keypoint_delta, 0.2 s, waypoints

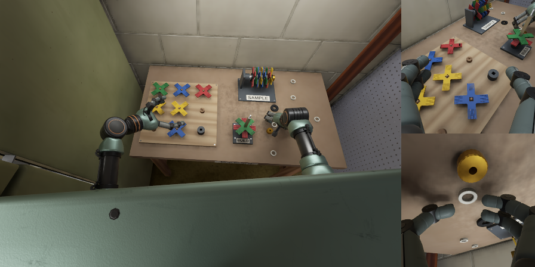R 372 804 423, 11 92 38, -85 -12 52, 34, tips 0 -26 129, 12 26 131, -12 25 131. L -117 629 382, 66 47 58, 62 10 -78, 113, tips 0 66 145, 12 -64 147, -12 -65 147. Base. Head -4 66. Camera 809, 0 91 41, 100 0 0

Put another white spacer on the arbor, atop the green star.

R499511500494499503507501495t500505500i500495500m500496500 L500543500503501496497500502t500500500i500500501m500500500 B500500500 E501500
